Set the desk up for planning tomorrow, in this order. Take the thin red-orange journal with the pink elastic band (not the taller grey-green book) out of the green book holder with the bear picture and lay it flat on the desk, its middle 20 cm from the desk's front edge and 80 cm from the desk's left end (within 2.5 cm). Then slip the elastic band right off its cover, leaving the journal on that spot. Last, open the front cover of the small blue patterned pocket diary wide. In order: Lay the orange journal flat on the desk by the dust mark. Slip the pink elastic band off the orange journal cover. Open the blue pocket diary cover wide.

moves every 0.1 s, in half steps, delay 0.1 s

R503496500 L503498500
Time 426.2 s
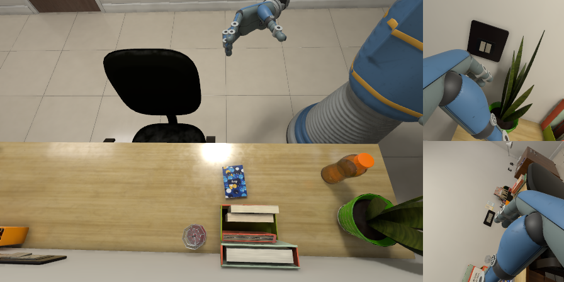C568 R534628401503490401400504497153t526483696i537667699m507668700r478668694e568536483 L646614289434567466461508592153t526517696i537333699m507332700r478331694e727499292

Ri499500500m500497500
Ri496500500m500469498r500484502
Ri493500499m501431477r500434490
Ri492500499m503416440r502407454
Ri494501499m503441434r504424417
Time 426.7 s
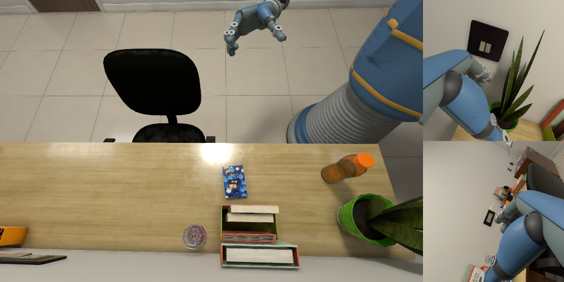C568 R534628401503490401400504497130t526483696i531666698m508611685r478619690e568536483 L646614289434567466461508592153t526517696i537333699m507332700r478331694e727499292

Rm502476455r504467429
Ri499500500m501494483
Rm501498490r500500490
Rm501500493
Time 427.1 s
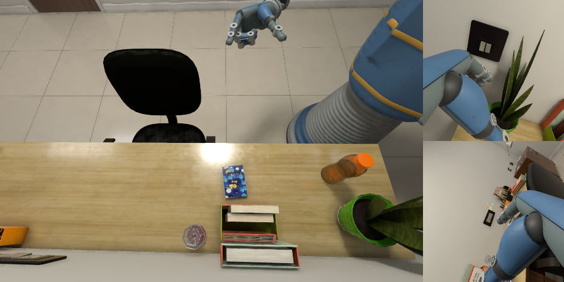C568 R534628401503490401400504497110t526482696i527668697m510570626r482565609e568536483 L646614289434567466461508592153t526517696i537333699m507332700r478331694e727499292

R502494488503500500500
R502492470507500501500
R499488439514500502500
R494484408521500502500
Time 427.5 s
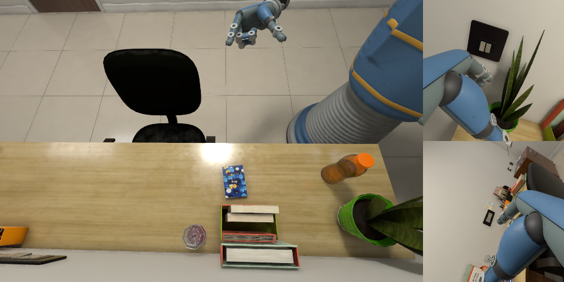C568 R534628399503492400400504497110t526482696i527667697m511570620r481565607e569534480 L646614289434567466461508592153t526517696i537333699m507332700r478331694e727499292

R492482386527500502500
R488480372533500501500
R490480366534502500500
R490480366536502501500
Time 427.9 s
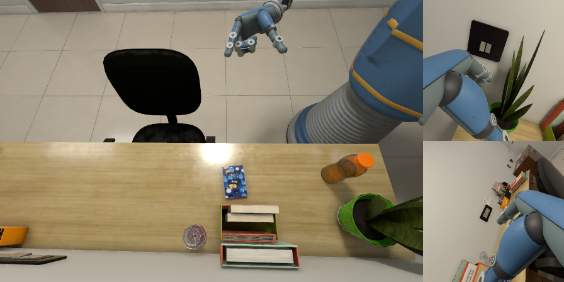C568 R532627381503506400400504497110t526482696i527667697m511570620r481565607e573523466 L646614289434567465461508592153t526517696i537333699m507332700r478331694e726499292

R490482366534502503500e554424365
R489482368534502503500
R489482368534502503500
R490484366534502503500
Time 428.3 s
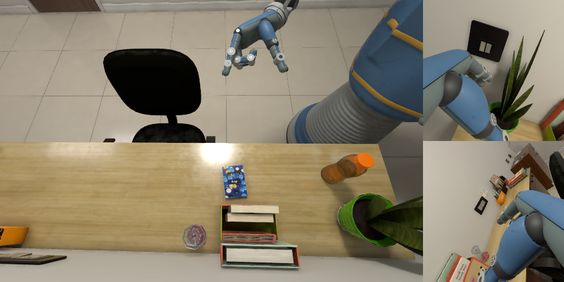C568 R529626360503524403400504498110t526482696i527667697m511570620r481565607e582512446 L646614289434567465461509592153t526517696i537333699m507332700r478331694e726499292

R491484367534502503500
R490484369534504503500e590458359
R490484369533504501500e593466359
R490486369533504501500e595476363
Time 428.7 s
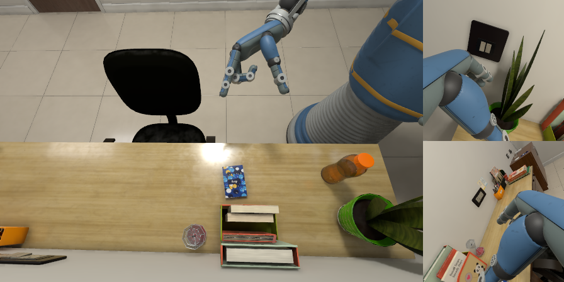C568 R527625339502541409400504499110t526482696i527667697m511570620r481565607e595504426 L646614289434567465461509591153t526517696i537333699m507332700r478331694e726499292

R490486369531502503500e591488367
R489488370533502504500e588500373
R489488370533502504500e585510378
R489488370531504503500
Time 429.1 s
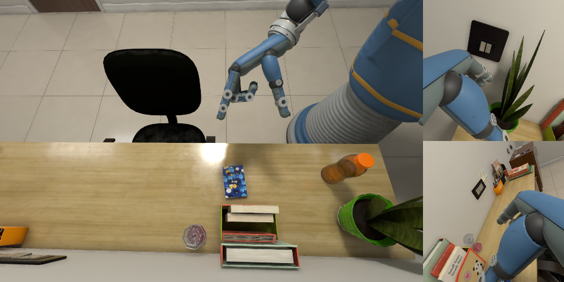C568 R525625321503554416400504499110t526482696i527667697m511570620r481565607e605502412 L646614289434567465461508592153t526517696i537333699m507332700r478331694e726499292

R490488372530504505500
R489490373530504505500
R491492374529502506500
R489494376529502506500
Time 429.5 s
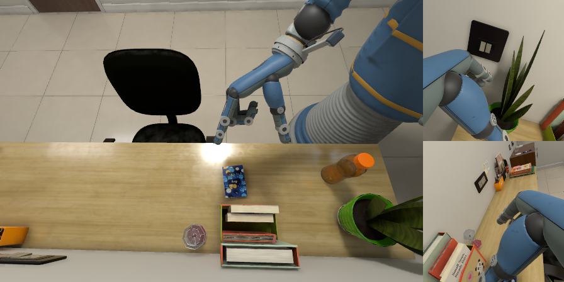C568 R522625299502569428400503501110t526482696i527667697m511570620r481565607e617505394 L646614289434567465461508592153t526517696i537333699m507332700r478331694e726499293

R489492376527502505500
R489494376527502505500
R489494376527502505500
R488496378527502505500
